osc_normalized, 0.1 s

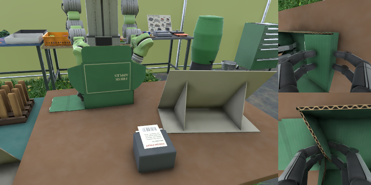R 634 -80 13, 1 0 -100, -11 99 0, 0, tips 18 0 142, 18 15 142, -18 6 142, -18 -10 143. L 595 125 70, 4 -38 -92, -11 92 -38, 42, tips 18 29 131, 18 -29 131, -18 -30 131, -18 28 131. Base. Camera 1495 38 486, -88 16 -45, 16 99 3

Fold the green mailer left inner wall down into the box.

[0.000, 0.003, 0.006, 0.000, 0.000, 0.000, 1.00, 0.000, 0.000, 0.000, 0.000, 0.000, 0.000, 0.000, 0.000, 0.000, 0.000, 0.000, 0.000, 0.002, 0.002, -0.004, 0.009, -0.008, 0.000, 0.32, 0.001, -0.009, -0.001, 0.000, 0.000, 0.000, 0.000, 0.000, 0.000, 0.000, -0.007, 0.005, 0.000, 0.000, 0.000]
